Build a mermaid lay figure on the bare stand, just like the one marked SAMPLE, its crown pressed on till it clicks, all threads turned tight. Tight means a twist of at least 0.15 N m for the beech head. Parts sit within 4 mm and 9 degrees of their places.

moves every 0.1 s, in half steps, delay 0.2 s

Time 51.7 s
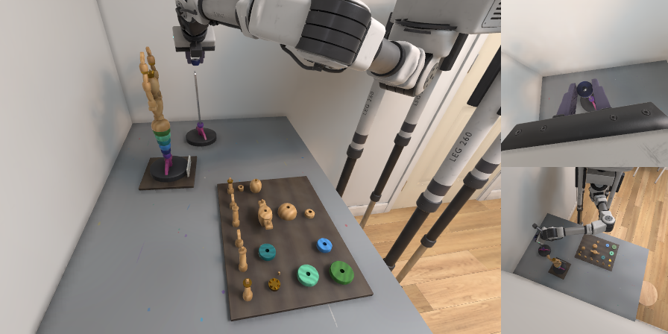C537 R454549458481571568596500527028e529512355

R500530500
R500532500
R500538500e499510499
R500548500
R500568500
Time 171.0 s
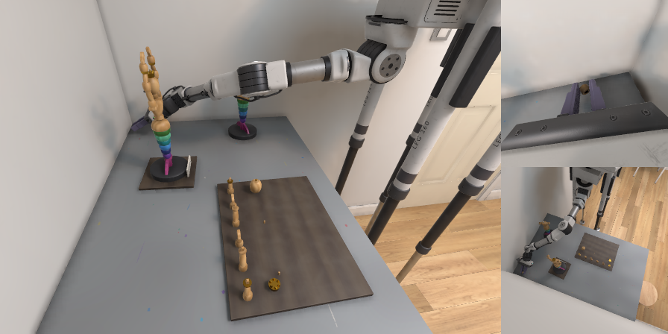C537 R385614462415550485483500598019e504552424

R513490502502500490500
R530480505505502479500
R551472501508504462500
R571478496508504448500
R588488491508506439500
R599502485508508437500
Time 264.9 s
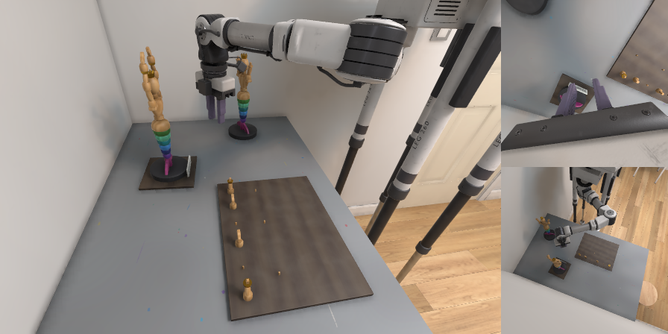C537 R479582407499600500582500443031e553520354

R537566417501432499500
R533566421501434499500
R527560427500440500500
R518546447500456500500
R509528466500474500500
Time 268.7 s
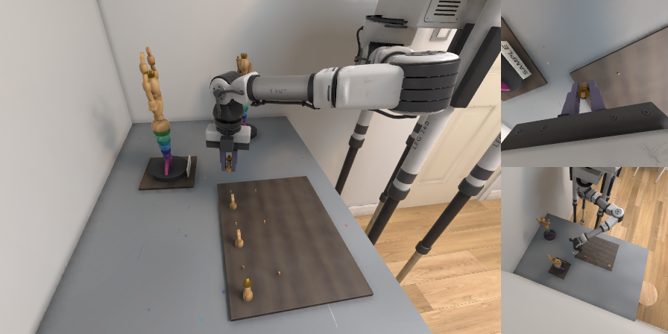C537 R488600388499600500598501482018e565524348

R486428580500566500500
R484428582500566500500
R484430582500564500500
R486432583500564500500
R486432583500564500500
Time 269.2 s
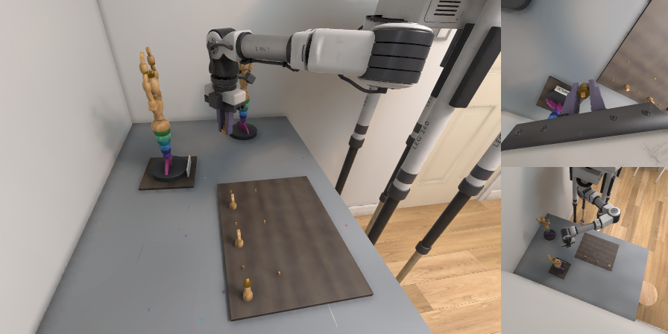C537 R483581409499600500570500429018e552517355

R485432586500562500500
R485432586500562500500
R488434586500564500500
R491436586500564500500
R494438589500564500500
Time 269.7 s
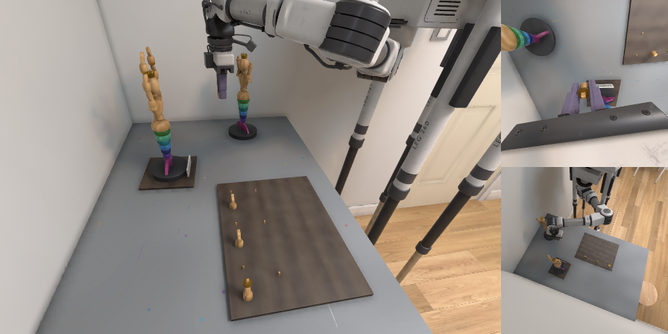C537 R479563432499600500519500402018e537511367

R497440592500564500500
R501444593500566500500
R508448592500566500500
R516458592499566501500
R526468591499566501500
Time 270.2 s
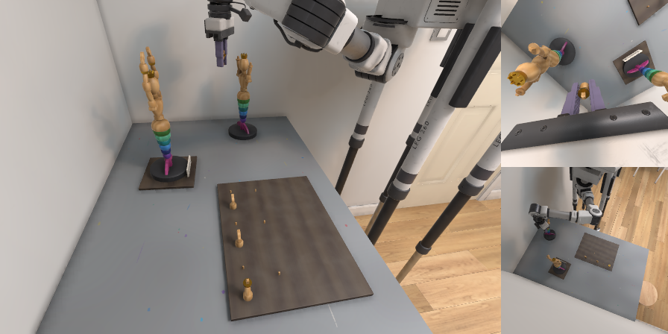C537 R478547456500600500460500408018e524507383

R538480586500564500500
R547492575500560500500
R541502555501544501500
R532504533503528500500
R517504514501512499500
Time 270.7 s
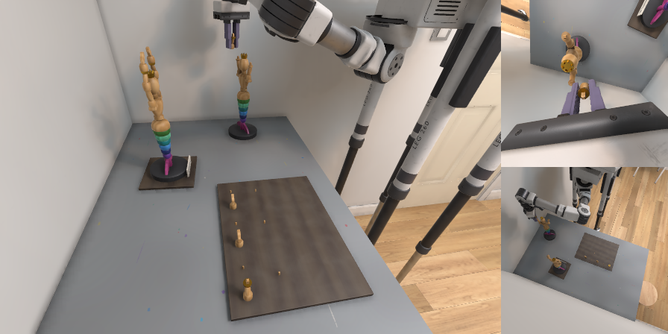C537 R487541478499600499417499445018e516507397

hold
hold
hold
hold
hold
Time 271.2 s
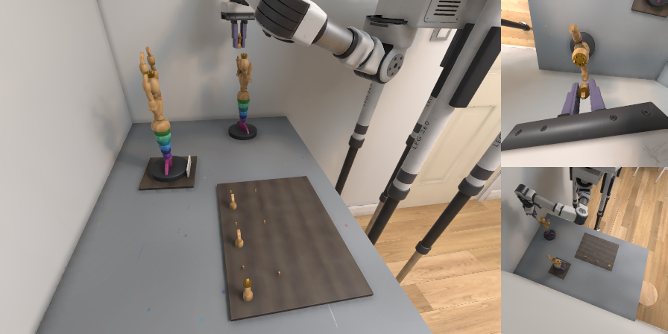C537 R490541481499600500413500451018e515507398

hold
R500512500500502500500
R499524499
R499530499
R499530499
R500528500
R501524501
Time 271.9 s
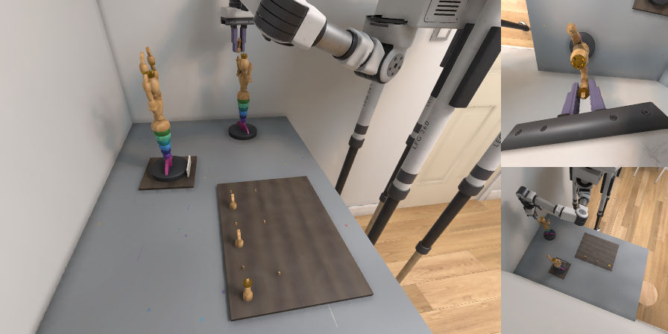C537 R490546480500600500412500452018e514510397

R501514501
R500506500
hold
hold
R500502500500500500513
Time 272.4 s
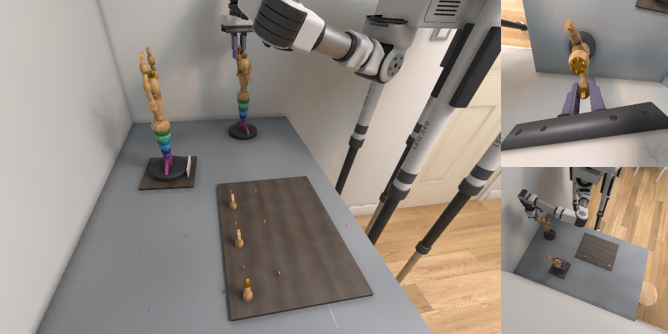C537 R490550481499600500412500452018e514512396

hold
hold
hold
hold
hold
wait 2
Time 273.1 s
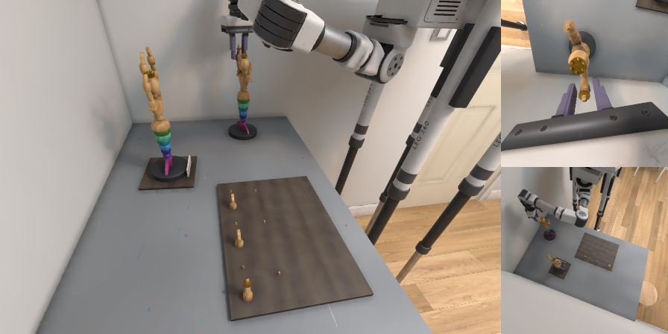C537 R490551481499600500412500452031e514512396

R500476500
R499454499500498500500
R500442494500486500500
R502446484500470500500
R505462453500452500500
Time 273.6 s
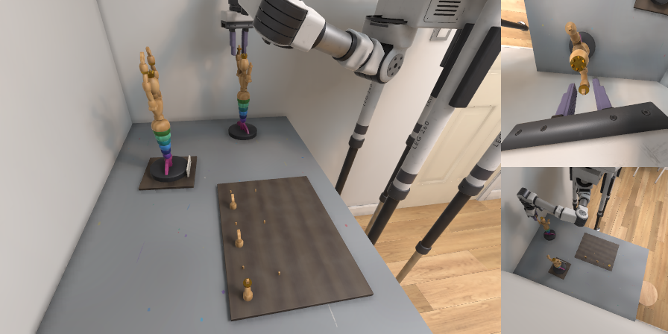C537 R490544480499600500413500451031e515508397

R509484422500442500500e548476435
R511502398500442500500e560488415
R511512390501448499500e566502409
R512518389501456499500
R512522389500460500500
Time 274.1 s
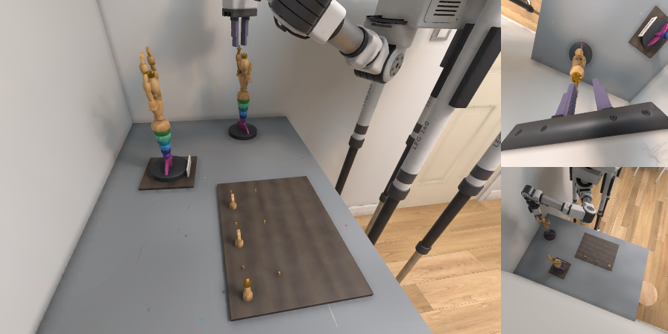C537 R492539463499600500443499418031e528504380

R511524390499462499500
R511526390499466499500
R511530390499468499500
R511532390500468500500e579524444
R509532391500468500500e582522449
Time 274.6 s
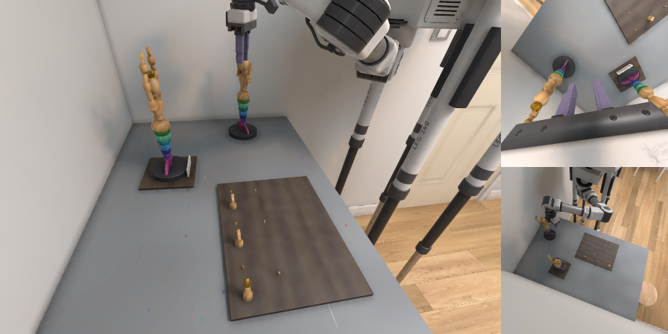C537 R495545434499600500475500403031e547510360

R511534393500470500500e582518458
R509536394500470500500e588496468
R509536394499470499500e585494473
R509536394499468499500e575508478
R508538393500468500500
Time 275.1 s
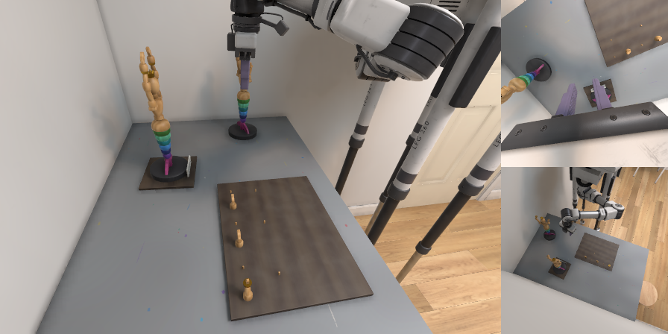C537 R498554405499600500504500400031e569513349

R508542393500468500500
R508542395499466501500
R506544397499464501500
R505548398499462499500
R504550397499458499500
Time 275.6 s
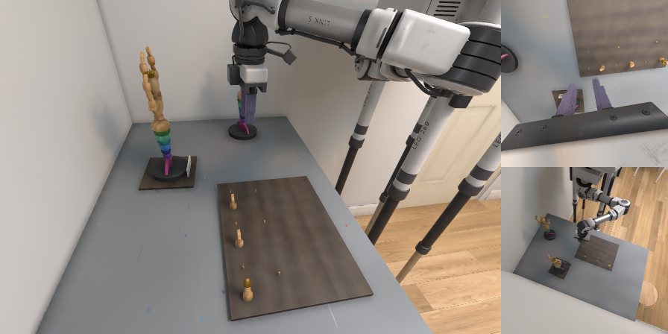C537 R500565377499600500533501406031e585520345

R502552398500454500500
R502554401500448500500
R501558402500444500500
R499560404499440501500
R501560405499438501500
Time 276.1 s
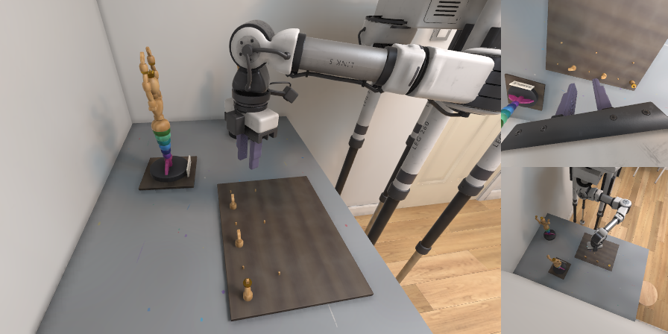C537 R501578350500600501569500428031e591527344

R501558402500436500500
R501558402500436500500
R501556402499438499500
R501554405499440499500
R502548410500446500500
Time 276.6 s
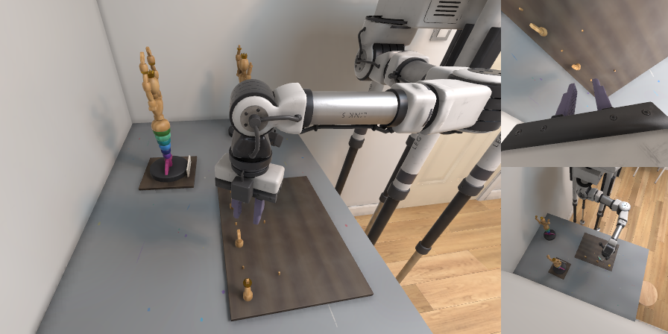C537 R502594324500600501597500477031e589534343

R502540421499456501500
R501528446499470501500
R499514470499484501500
R497506489499494501500
R499502496
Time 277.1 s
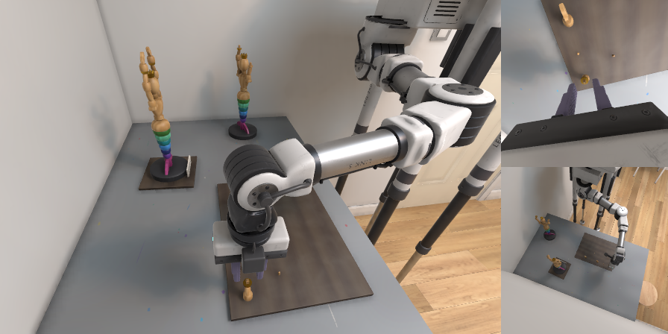C537 R503604305500600500599500517031e583539343

hold
R500498500
hold
hold
hold
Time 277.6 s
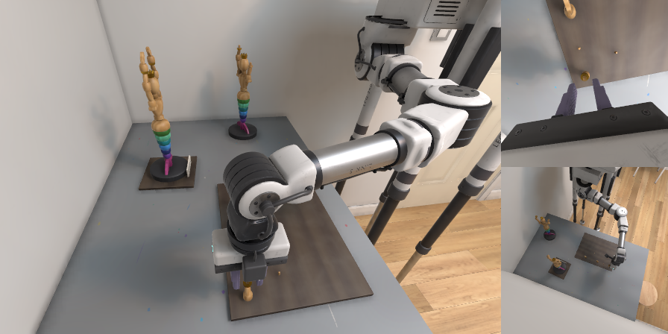C537 R503604304499600500598501518031e583539343

R500520503500498497500
R501540504
R500552503
R500550500
R500544500
R501534501
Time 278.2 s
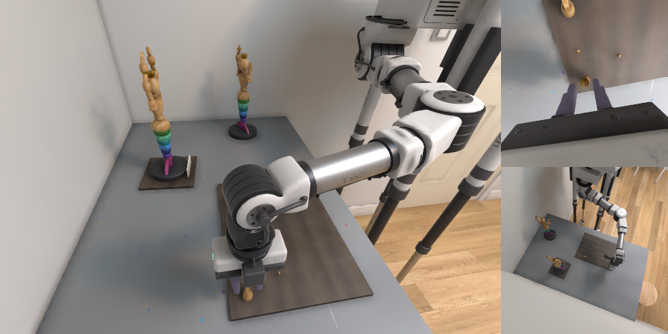C537 R503613304500600500598500519031e582544344

R500520503
hold
hold
hold
R499500499500500500480
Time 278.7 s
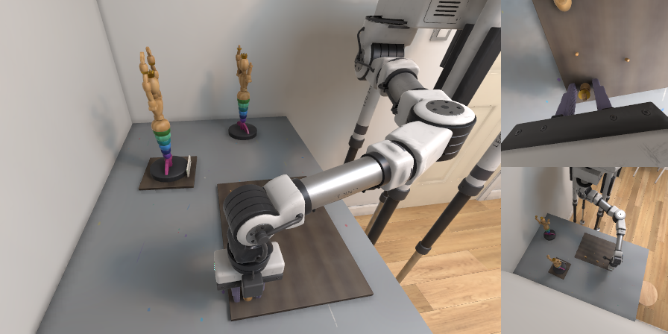C537 R503619305500600500598500519031e582546344

hold
R500500500
hold
hold
hold
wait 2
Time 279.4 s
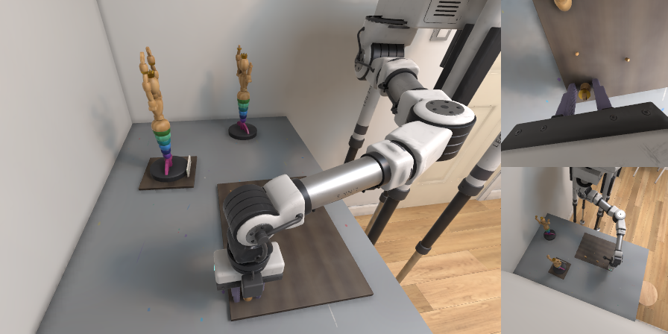C537 R503619304500600500598500519031e582546344

hold
hold
R500488500
R500466500500500500493
R500454506500498500500
R501458516500496500500
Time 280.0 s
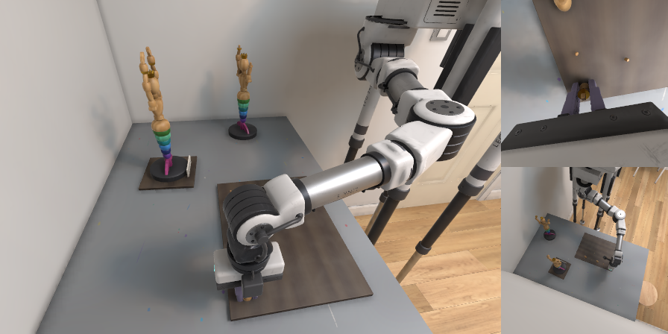C537 R503617304500600500598500519018e582544344

R499460537500494500500
R499458568500492500500
R498454590500492500500
R499452600503494500500
R496452603503494500500
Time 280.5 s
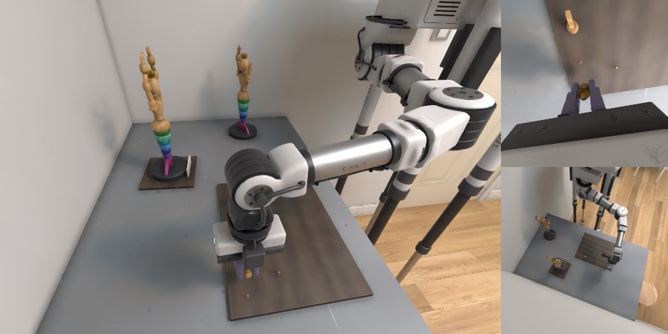C537 R502605315500600499597500524018e588537343

R496452603
R496450606501496499500
R498450605501496499500
R498450605501496501500e494476503
R498450605501496501500e491478503
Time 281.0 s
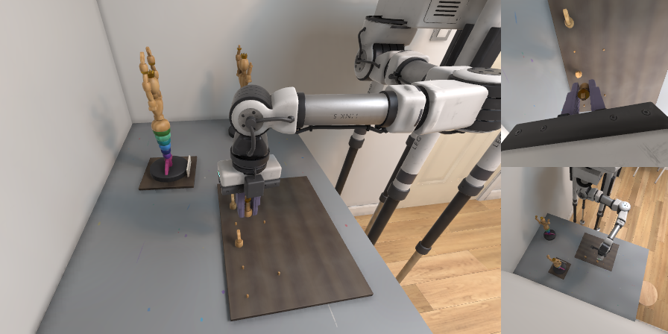C537 R502593342501600499596500528018e591529343

R498450605501496499500
R496448603501496499500
R496448603503496500500
R498448602503494500500
R498446602
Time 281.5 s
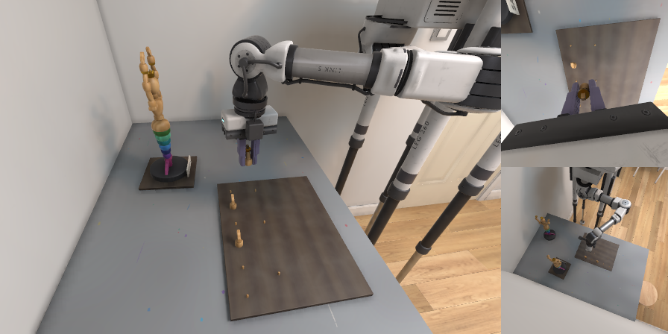C537 R501579370500600499595500532018e586521345

R498446602500496500500
R498444599500496500500
R498444599501494499500
R499444600501494499500
R499446600500494500500
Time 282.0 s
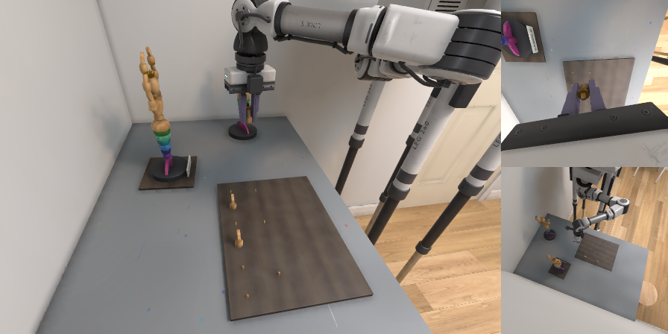C537 R501565396500600500593500536018e574511349

R498446602500494500500e436474528
R498448602503494500500e427490531
R499452603503494500500e428480538
R499458606501492499500e424480545
R499464609500492500500e417488552
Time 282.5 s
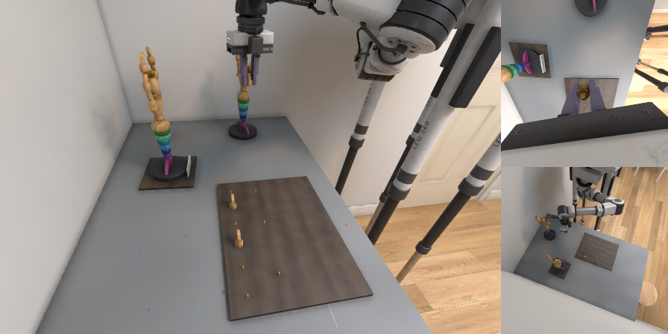C537 R500552420500600500591500541018e561504356

R501472610500494500500e418488559
R501478608500496500500e417498563
R501484602500496500500e425498564
R500490581
R499494554503498500500
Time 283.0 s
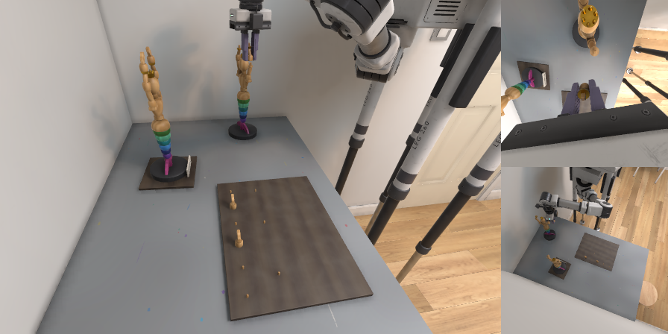C537 R500543452500600499589500546018e536500374

R499496528
hold
hold
hold
hold
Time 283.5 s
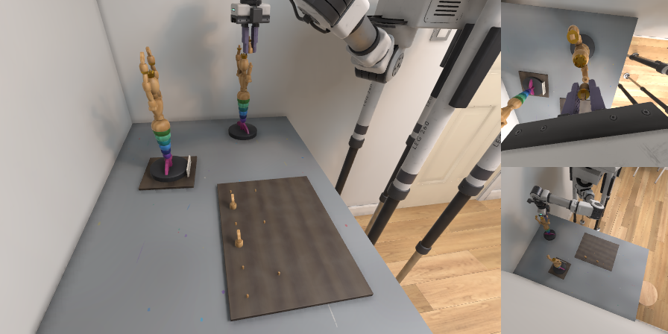C537 R500542462500600501588499548018e532499379

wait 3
R504512499499500501500
R507522496499502501500
R506530497
R501532499
R500532500
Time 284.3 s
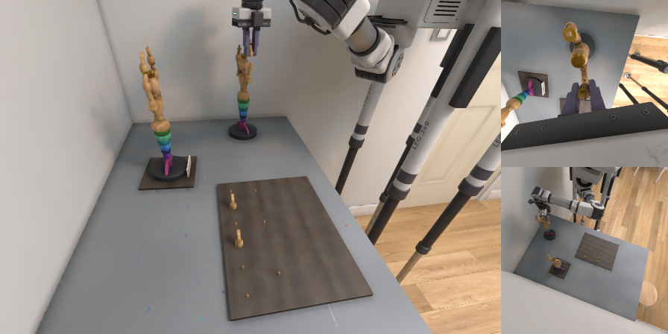C537 R501545461500600500588500547018e532499378

R500528500
R501516501
hold
R500500500
hold
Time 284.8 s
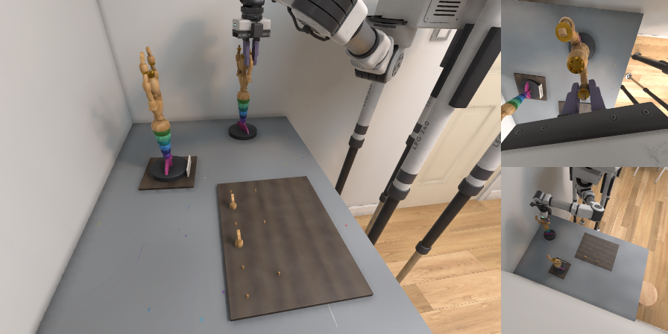C537 R501551461500600500588500547018e531502377

R500500500500500500513
R500500500
hold
hold
hold
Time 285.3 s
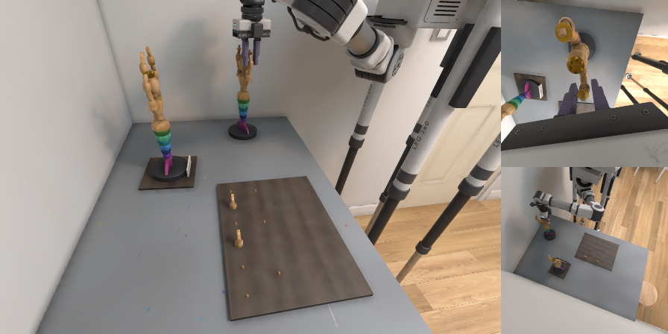C537 R501551461500600500588500547031e531502377

hold
R500480500
R500458500
R502448496500504500500
R505454487500508500500
R515476464499512499500
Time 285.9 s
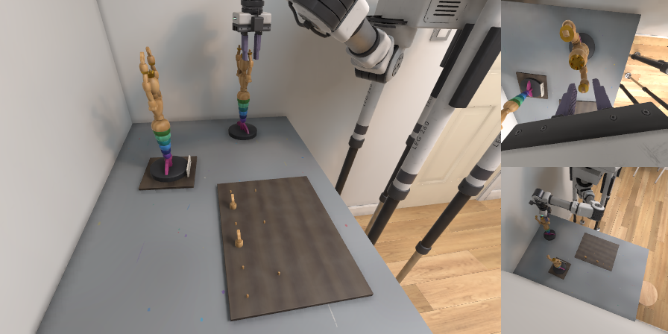C537 R501545461500600500589500546031e532500378

R524498438500514500500
R530514416500514500500
R530524404499512501500
R525532402499510501500
R518538400499508499500e582536435
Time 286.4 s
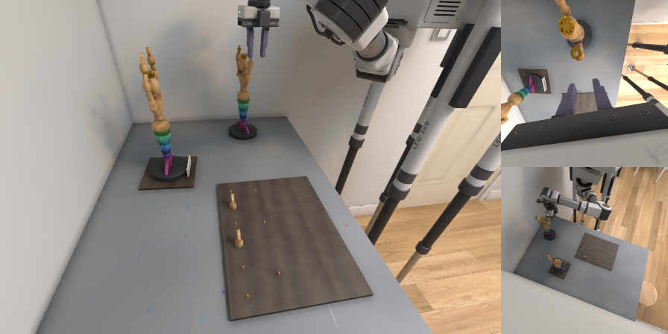C537 R507544444499600500594501535031e544506365

R511542401499506499500e589524445
R505548404499506499500e584528452
R495554408500506500500e583514465
R488558409500504500500e573518472
R482560412499504501500
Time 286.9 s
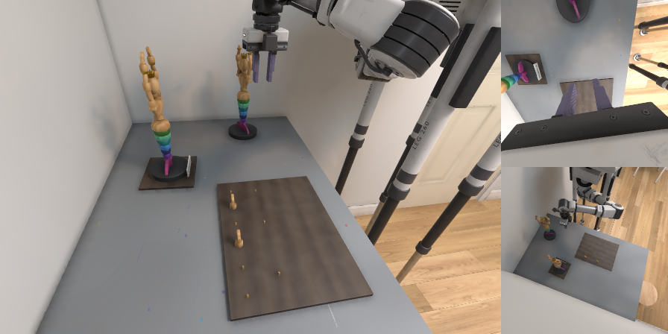C537 R509556419500600500596500529031e565514350

R476564417499504501500
R472568422499504499500
R469570424499504499500
R468572426499506501500
R468572426
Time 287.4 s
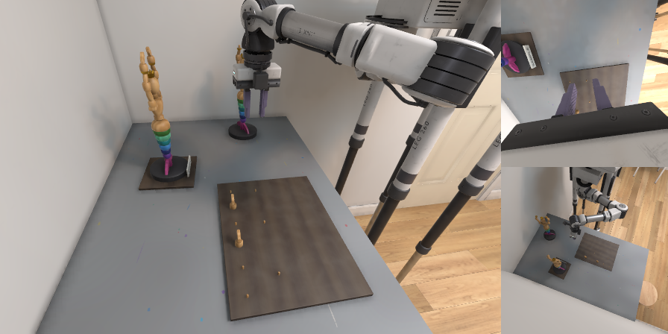C537 R504571399501600500597499526031e575522346

R470572426499504501500
R472574424500504500500
R475574425500506500500
R478572425499506501500
R483566430499504501500
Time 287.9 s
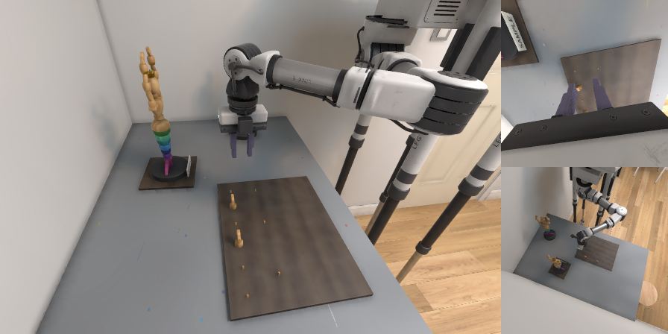C537 R496592377500600500598500521031e579536344

R487558437499504501500
R491540456
R496524473
R497510489
hold
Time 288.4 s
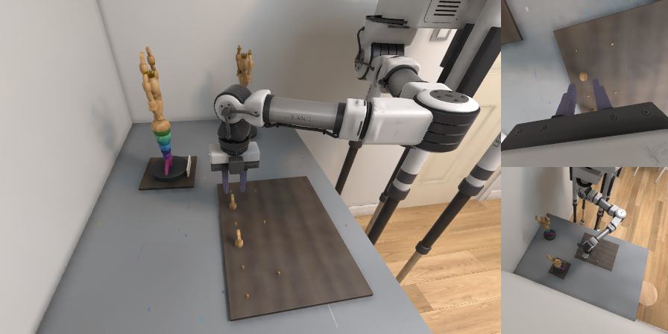C537 R493605363500600500598500518031e580542344

hold
hold
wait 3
R499518501
R497536500501498499500
R497548500
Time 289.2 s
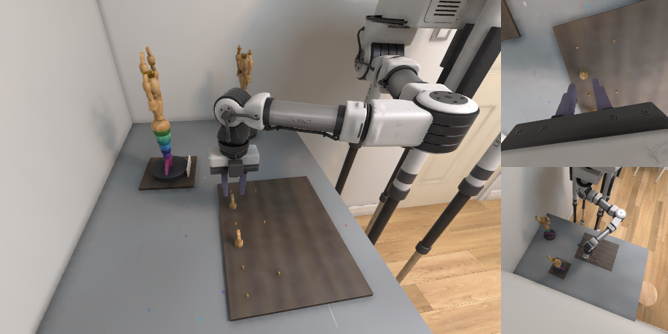C537 R493607362499600499598501518031e580543344

R497548500
R499540501
R501530501
R501518501
hold
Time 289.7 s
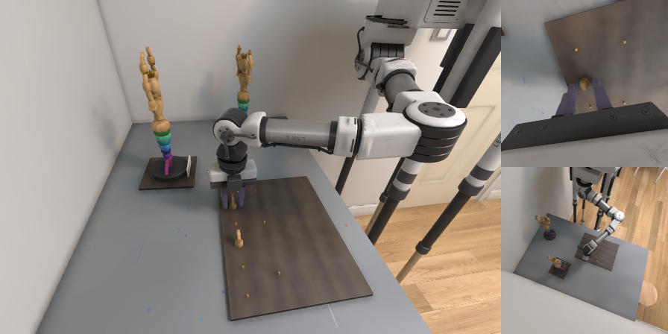C537 R492618362500600500598500519031e579548344

hold
hold
R500498500500498500480
hold
R500500500
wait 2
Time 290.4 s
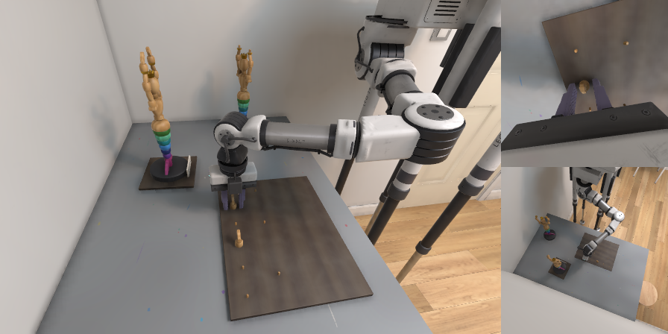C537 R492618362500600500598500520029e579548344

hold
R499488499500500500493
R499466499e501490499
R500438506500498500500
R503414514500494500500
R505402531499490499500
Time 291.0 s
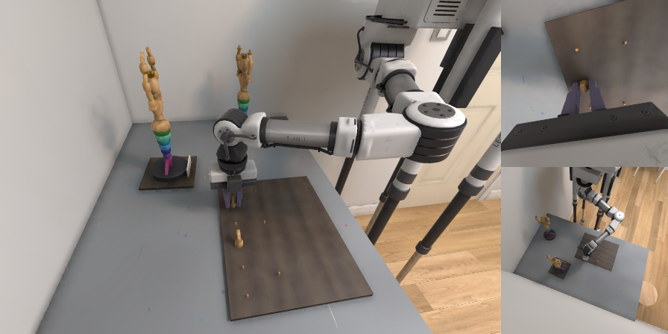C537 R492615362500600500598500520018e579547344

R507406554501488499500
R507414571501488499500
R507418577500488500500
R505418578500490500500
R504418579501492499500
